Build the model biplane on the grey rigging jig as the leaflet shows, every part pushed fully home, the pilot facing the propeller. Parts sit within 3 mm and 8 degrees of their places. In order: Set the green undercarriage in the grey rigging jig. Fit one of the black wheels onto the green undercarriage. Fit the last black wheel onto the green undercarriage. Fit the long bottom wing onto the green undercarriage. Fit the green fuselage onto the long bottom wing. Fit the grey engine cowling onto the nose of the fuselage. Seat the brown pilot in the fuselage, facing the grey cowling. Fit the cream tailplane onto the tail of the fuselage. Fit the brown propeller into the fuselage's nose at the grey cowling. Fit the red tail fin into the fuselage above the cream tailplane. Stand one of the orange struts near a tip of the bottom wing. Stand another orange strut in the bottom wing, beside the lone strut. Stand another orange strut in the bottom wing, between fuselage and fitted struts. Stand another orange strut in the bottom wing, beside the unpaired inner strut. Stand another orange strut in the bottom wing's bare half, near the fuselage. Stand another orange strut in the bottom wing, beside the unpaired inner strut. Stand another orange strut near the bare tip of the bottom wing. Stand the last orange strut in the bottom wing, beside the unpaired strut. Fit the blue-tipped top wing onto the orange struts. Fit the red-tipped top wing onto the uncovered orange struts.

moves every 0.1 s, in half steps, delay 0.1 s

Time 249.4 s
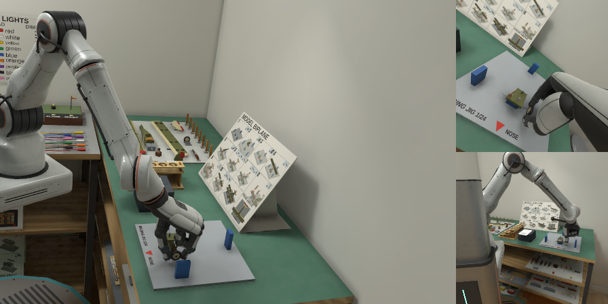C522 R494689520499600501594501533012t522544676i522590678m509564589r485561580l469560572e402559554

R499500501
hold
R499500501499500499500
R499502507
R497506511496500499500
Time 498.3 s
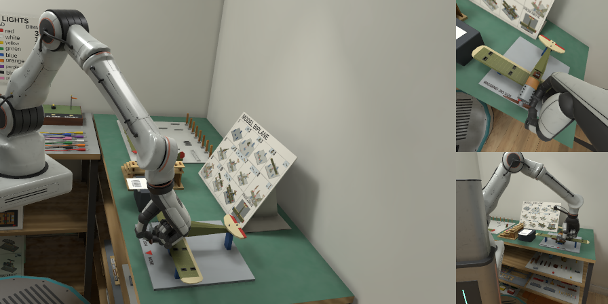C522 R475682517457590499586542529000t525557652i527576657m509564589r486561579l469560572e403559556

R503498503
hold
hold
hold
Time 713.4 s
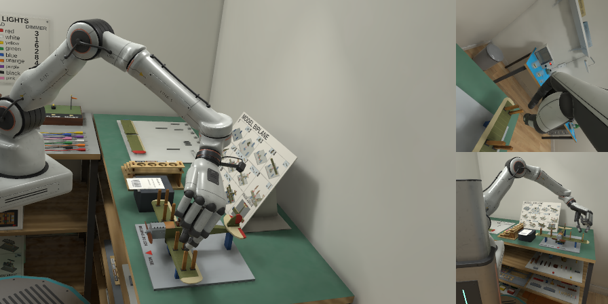C522 R500659495464590477531489406004t522548676i522585678m509562605r486557594l469555584e417564569

R497488500
hold
R499498501
hold
Rt500498501i500503501
Rt499485503i498519503
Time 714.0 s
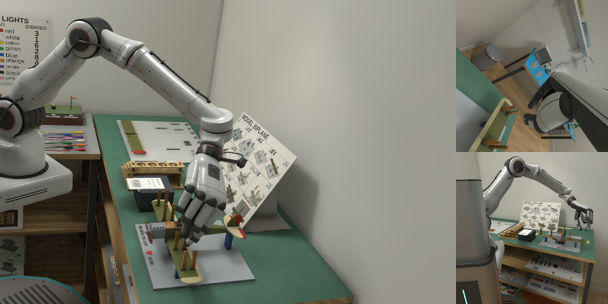C522 R500658495464590477531489406005t522548676i522585678m509562605r486557594l469555584e416563569

Rt499463503i498536503
Rt500453500i498547499
Rt501456496i501538496
Rt501472495i502525495
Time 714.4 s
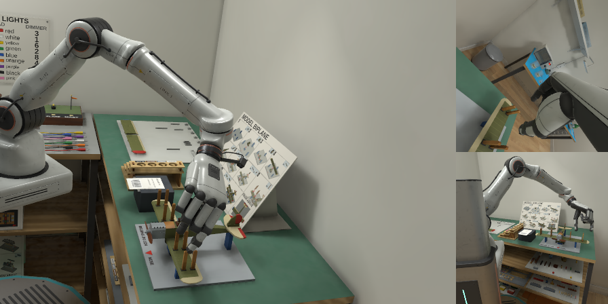C522 R500658495464590477531489406071t521504679i520631680m509562605r486557594l469555584e417563569

Ri501512497
hold
hold
hold
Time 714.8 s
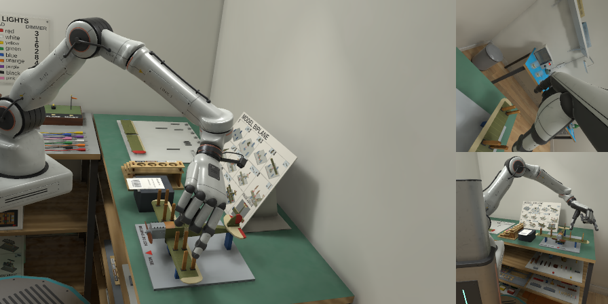C522 R500658495464590477531489406100t522484675i521649676m509562605r486557594l469555584e417563569

R496478510501498499500t500505502i500494502
R491460523503496500500t500513502i500486502
R480466554504490499500t500517501i500483501
R473488583506486500500i500488500
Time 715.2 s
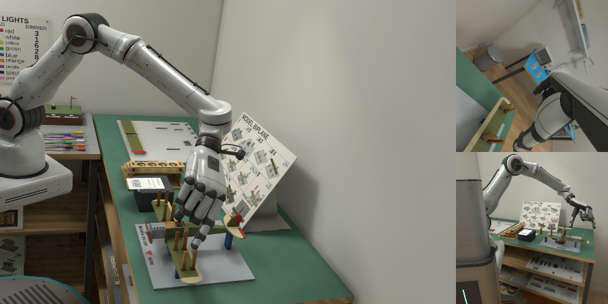C522 R498653501465591478535491407079t522498677i521634678m509562605r486557594l469555584e411558572

R466500599507484499500t500509500i500490500
R466504605507484499500t500511500i500488500
R465504603507484499500t500513500i500488500
R466504607510482499500t500511500i500488497
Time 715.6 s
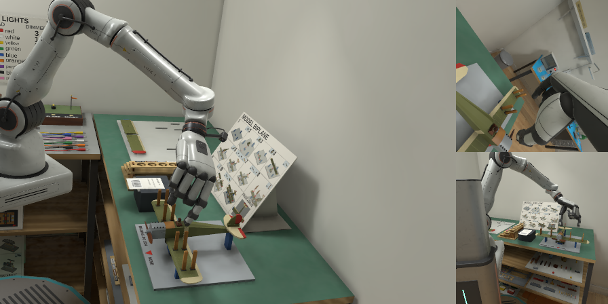C522 R491653522469592477546493412057t522512677i521619678m509562605r486557594l469555584e399550581

R465504606510484499500t500509499i500488489
R465506603510484499500t500509493i500493490
R466506605511484500500t500510485i500496491
R467504603511484500500t501507490i500500501
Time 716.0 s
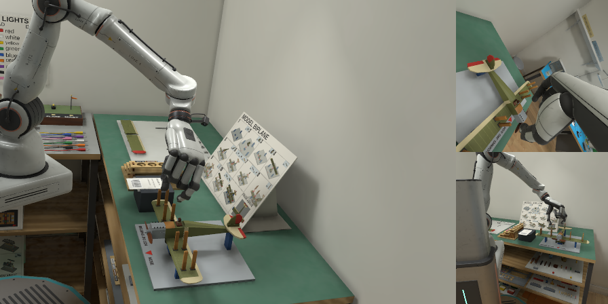C522 R483655546474594478558497418037t522526669i522606666m509562605r486557594l469555584e386545586

R466504602511484500500t501504502i501494498m500499498r500500498l501501499
R466506602510482499500t502509494i503489491m500499500r500500501l501500500
R466506605510482499500t501505488i502496490r500500501
R466506605510484501500t498497494i499505498l500500501
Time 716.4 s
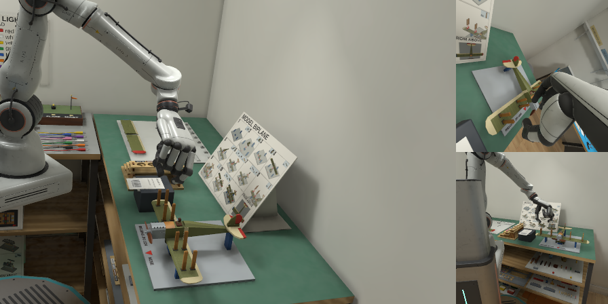C522 R476656568478596480568500427022t524536660i524597658m509561605r486557594l470555584e374543589

R466506605510484501500t498494500
R467506603511484500500
R467504603511484500500
R467504603511482500500
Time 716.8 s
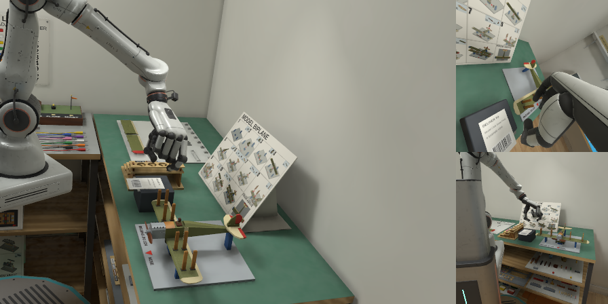C522 R469657591481597482577503436032t522529660i522604661m509561605r486557594l470556585e367542589

R467506603511482500500
R467506603511482500500
R466506605511484500500
R467504606511484500500
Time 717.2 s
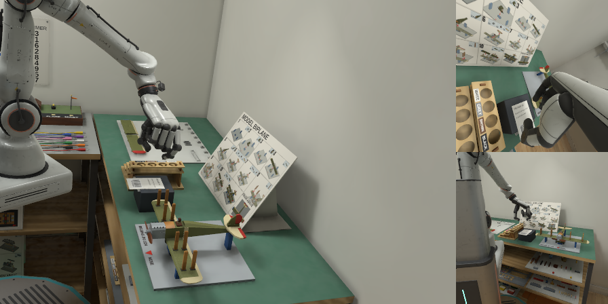C522 R462658614485598486585505447032t522530660i522604661m509561605r486557594l470556585e364542589

R469506602511482500500
R467506603511482500500
R466506605511482500500
R467504606511482500500
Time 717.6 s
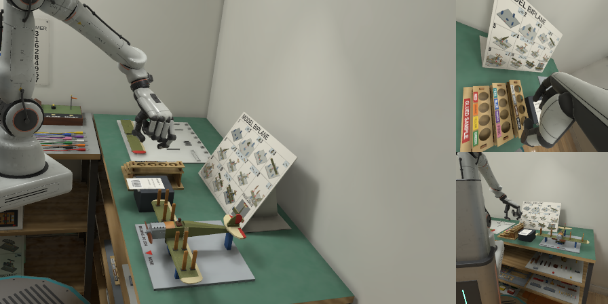C522 R454660636488599489591507460032t522530660i522604661m509561605r486557594l470556585e365542590

R469504605511482500500
R469506605510484501500
R467506603510484501500
R469506605511482500500
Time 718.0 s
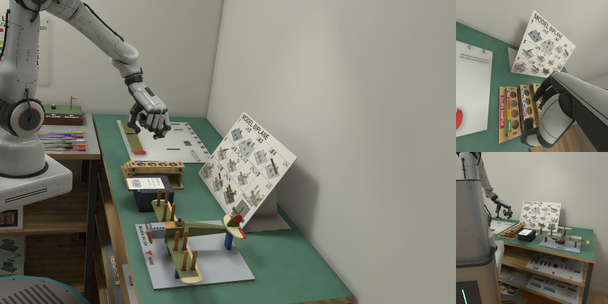C522 R447661659490599493596508472032t522530660i522604661m509561605r486557594l470556585e368543596

R469504602511482500500
R469506605511482500500
R467506603510482499500
R469504602510482499500
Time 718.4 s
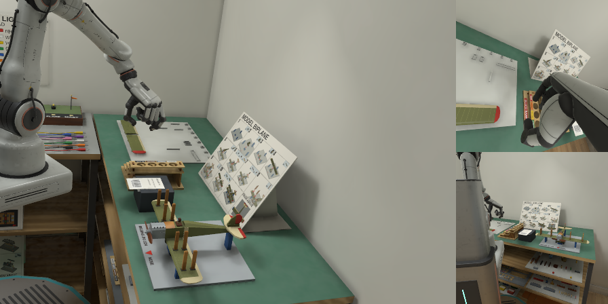C522 R440663682492600497599508485032t522530660i522604661m509561605r486557594l470556585e371544604

R469504605511482500500
R467504603511482500500
R466504605511482500500
R469504605510482499500
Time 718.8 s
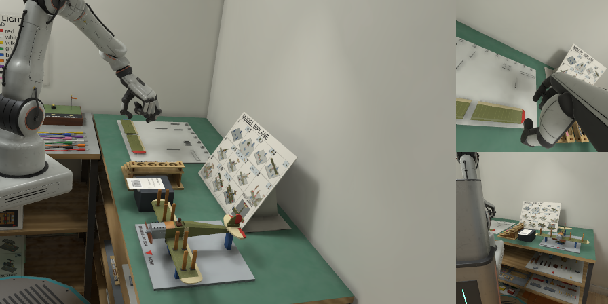C522 R433664705492600502600508499032t522530660i522604661m509561605r486557594l470556585e372547614

R469506602510482499500
R469506602510482499500
R469504602511482497500
R469504602513482499500
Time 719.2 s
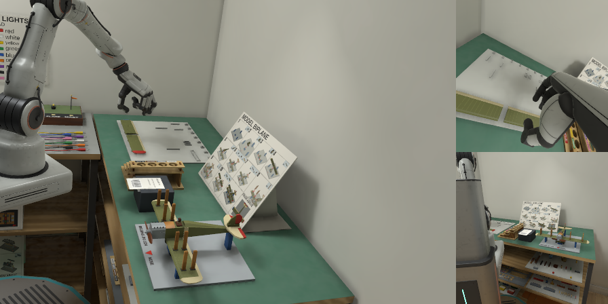C522 R426666727493600506599506513032t522530660i522604661m509561605r486557594l470556585e373552626

R469504602511482500500
R470508600510482499500
R473518592510484499500
R476532581510486499500
